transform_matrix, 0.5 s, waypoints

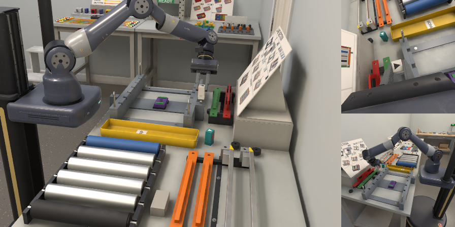R 601 151 143, 0 -64 -77, -100 0 0, 26. Base. Camera 704 -1260 666, -15 90 -42, 98 17 3
matrix: -0.002 -1.000 -0.002 0.601 -0.767 0.003 -0.641 0.151 0.641 0.000 -0.767 0.143; gripper: 0.026
base: 0.000 0.000 0.000

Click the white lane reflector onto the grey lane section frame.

matrix: 0.010 -1.000 -0.003 0.601 -0.763 -0.006 -0.646 0.151 0.646 0.008 -0.763 0.126; gripper: 0.001
